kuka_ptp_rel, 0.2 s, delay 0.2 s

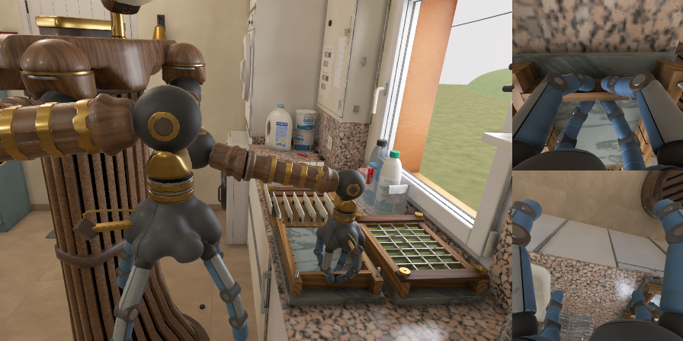R joints 74 95 -81 106 97 -97 -57, 616 -469 323, 0 0 -100, 0 100 0, 195, tips 0 -110 179, 109 0 179, 0 109 179, -109 0 179. L joints -54 81 98 81 -81 -81 48, 751 56 77, -1 -2 -100, -24 -97 2, 23, tips 0 21 178, 20 1 178, -1 -21 178, -21 -1 178. Torso joints 432. Base. Camera 895 -788 697, -41 84 -35, 89 45 4

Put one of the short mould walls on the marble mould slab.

L: PTP_REL {A1 0.03, A2 0.00, A3 -0.01, A4 0.19, A5 0.03, A6 -0.04, A7 -0.22}
L: GRIP(8.1)
